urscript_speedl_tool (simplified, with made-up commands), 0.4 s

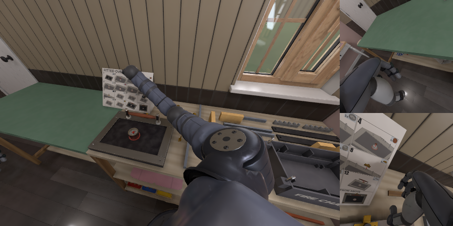R -136 425 645, 0 100 0, 61 0 79, 27, tips 16 17 108, 16 74 108, 6 43 75, -10 41 66, -21 39 59. L -665 442 190, 0 100 0, 61 0 -79, 29, tips 15 -24 125, 24 -69 125, 6 -69 126, -10 -40 66, -21 -39 60. Base. Head -51 42. Camera 596, 0 67 74, 100 0 0

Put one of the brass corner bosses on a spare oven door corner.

right: speedl(in_tool([-0.110, 0.200, 0.015, 0.00, -0.01, 0.22]), a=5)
right: rq_move(224)
right: set_thumb([0.004, 0.027, -0.007])
right: set_index([0.005, -0.027, -0.009])
right: set_middle([0.000, 0.000, -0.008])
right: set_ring([0.000, 0.000, -0.005])
right: set_little([0.001, -0.001, -0.002])
left: speedl(in_tool([0.000, 0.000, 0.000, 0.00, 0.00, 0.00]), a=5)
left: rq_move(176)
left: set_thumb([0.000, 0.000, 0.000])
left: set_index([0.000, 0.000, 0.000])
left: set_middle([0.000, 0.000, 0.000])
left: set_ring([0.000, 0.000, 0.000])
left: set_little([0.000, 0.000, 0.000])
set_base([0.000, 0.000, 0.000])
set_head([0.00, 0.00])
